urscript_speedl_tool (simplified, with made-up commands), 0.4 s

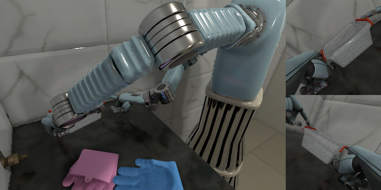R -103 489 631, -29 95 -15, -89 -21 41, 0, tips 35 119 86, 7 209 73, 6 62 69, -9 58 64, -22 58 57. L -260 449 457, 6 100 -8, 68 -10 -72, 0, tips 35 -120 83, 6 -204 82, 6 -62 69, -9 -57 67, -21 -57 61. Camera 509, 1 51 86, 100 -3 0

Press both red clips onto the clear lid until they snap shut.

right: speedl(in_tool([-0.018, -0.007, -0.011, 0.00, 0.00, 0.00]), a=5)
right: rq_move(255)
right: set_thumb([0.000, 0.000, 0.000])
right: set_index([0.000, 0.000, 0.000])
right: set_middle([0.000, 0.000, 0.000])
right: set_ring([0.000, 0.000, 0.000])
right: set_little([0.000, 0.000, 0.000])
left: speedl(in_tool([-0.030, 0.001, -0.006, 0.00, 0.00, 0.00]), a=5)
left: rq_move(255)
left: set_thumb([0.000, 0.000, 0.000])
left: set_index([0.000, 0.004, 0.007])
left: set_middle([0.000, 0.000, 0.000])
left: set_ring([0.000, 0.000, 0.000])
left: set_little([0.000, 0.000, 0.000])
